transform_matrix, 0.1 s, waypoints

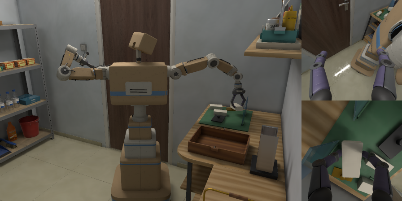R 3 -791 878, -19 -4 -98, -19 98 -1, 46, tips 0 -31 146, 0 32 146. L 166 364 1157, 36 -72 -60, -86 -50 7, 126, tips 0 75 146, 0 -74 147. Base. Camera -1797 -89 1554, 95 0 -33, 0 -100 -1
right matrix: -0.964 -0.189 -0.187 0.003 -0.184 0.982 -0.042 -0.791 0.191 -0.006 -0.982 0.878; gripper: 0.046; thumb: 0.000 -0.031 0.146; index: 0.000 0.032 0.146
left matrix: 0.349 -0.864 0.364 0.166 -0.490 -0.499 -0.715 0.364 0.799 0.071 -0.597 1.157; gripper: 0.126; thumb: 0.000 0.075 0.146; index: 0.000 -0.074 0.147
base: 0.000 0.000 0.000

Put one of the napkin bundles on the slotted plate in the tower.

right matrix: -0.964 -0.188 -0.188 0.002 -0.183 0.982 -0.039 -0.791 0.191 -0.003 -0.981 0.982; gripper: 0.032; thumb: 0.000 -0.023 0.144; index: 0.000 0.019 0.143
left matrix: 0.348 -0.864 0.364 0.166 -0.488 -0.499 -0.716 0.365 0.800 0.072 -0.596 1.157
